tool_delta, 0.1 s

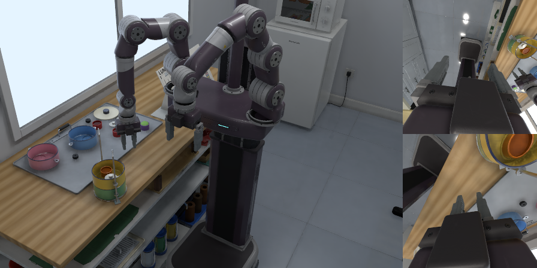R -260 1041 1430, 0 100 0, -94 0 -33, 32. L -26 787 1114, 0 100 0, -86 0 51, 94. Base. Camera 1174, 2 56 83, 100 -4 0

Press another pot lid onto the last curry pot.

R432503508500500503500 L500501500500500500500
